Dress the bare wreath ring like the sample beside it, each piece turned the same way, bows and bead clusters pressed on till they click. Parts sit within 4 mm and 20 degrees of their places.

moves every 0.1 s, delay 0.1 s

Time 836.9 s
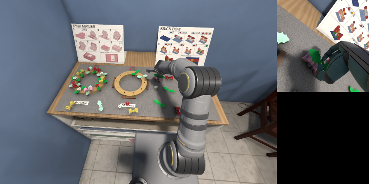C555 R537646389500600500538500593006t514526590i515552591m506537556e544556300

R432499482
R444499485500501500500
R464500490
hold
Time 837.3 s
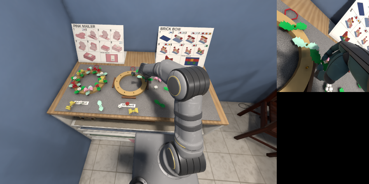C555 R516646383501600500539500592006t514526590i515552591m506537556e536555299

R494500498
hold
hold
hold
R501507499500499500500
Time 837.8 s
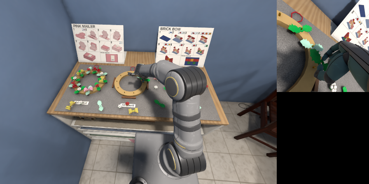C555 R513646383500600500539500592006t514526590i515552591m506537556e534556299

R501514498500498500500
R501517498
R501515499500498500500
R501512500
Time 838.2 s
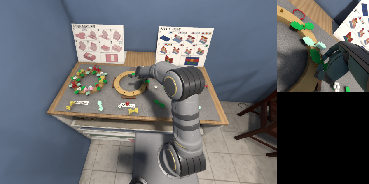C555 R513649382501600500538500592006t514526590i515552591m506537556e534556299

R501510500
R501509500
R501508500
hold
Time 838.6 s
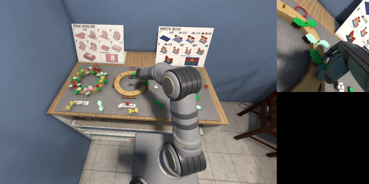C555 R513653382500600500537500593006t514526590i515552591m506537556e533558301

hold
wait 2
Rt500501500i500499500
Rt500501500i500499500
Rt500499500i500501500
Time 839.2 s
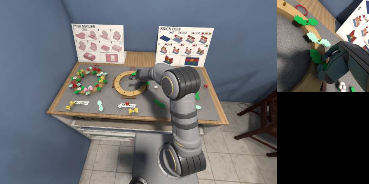C555 R513654382500600500537500593006t514526590i515552591m506537556e532558301

Rt500498500i500502500
hold
Ri500502500m500500503
Rm500500505
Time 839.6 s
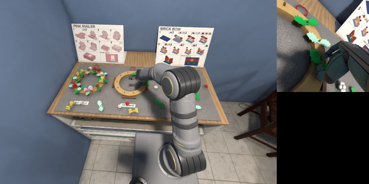C555 R513654382500600500537500593008t514524590i515554591m506537556e532558301

Rm500500505
R502494500i500501500m500500504
R505485499
R519480494500502500500
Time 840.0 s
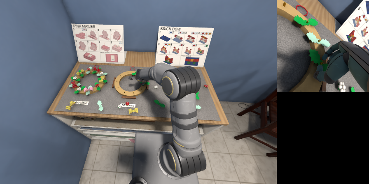C555 R513653382501600500537500593009t514524590i515555591m506537561e532558301

R540483488500504500500
R560489482500505500500
R572495478500506500500
R576498476500506500500
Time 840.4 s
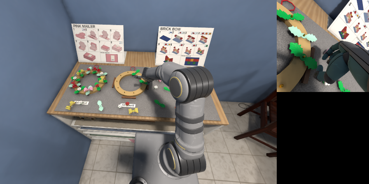C555 R525648378500600500540500591009t514524590i515555591m506537562e536553296

R577499476500506500500
R572499477500506500500
R562500480499505500500
R546500485499504500500
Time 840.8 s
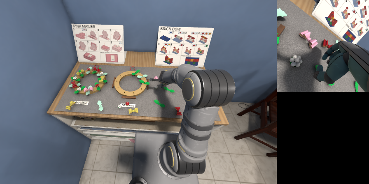C555 R549648371500600501546499589009t514524590i515555591m506537562e542549289

R527500492
hold
R504500499500501500500
hold
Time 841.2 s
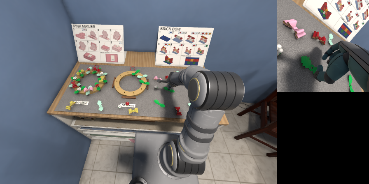C555 R558648368500600500548500588009t514524590i515555591m506537562e545548287

hold
hold
R500512501
R500523501500499500500
R500528501e496510519
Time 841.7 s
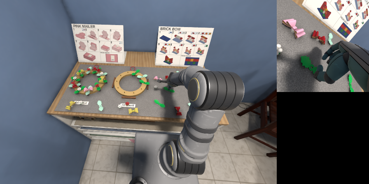C555 R558649368500600500549500587009t514524590i515555591m506537562e545548287

R500526500
R501519500
R501514500
R500508500
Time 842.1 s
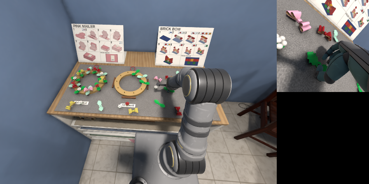C555 R558657368500600500548500588009t514524590i515555591m506537562e543551293

R500504500
hold
Rt500502501i500498501
Rt500504501i500496501
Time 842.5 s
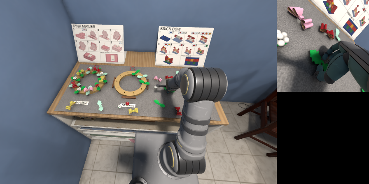C555 R558659368500600500548500588009t514524590i515555591m506537562e543552294

hold
Rt500503500i500495500
Rt500500499i500497500
Ri500498499
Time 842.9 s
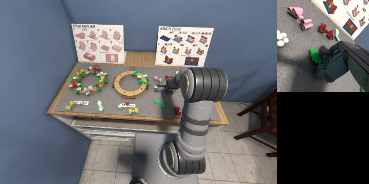C555 R558659368500600500548500588005t514527591i515553592m506537562e543552294

Rt501501498i501497498m500500498
Rt501502499i501496499m500500497
hold
Ri500497499m500500497
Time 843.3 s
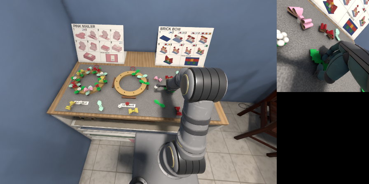C555 R558659368500600500548500588006t515526590i515552591m506537560e543552294

Rm500500497
hold
hold
R498487500500502500500
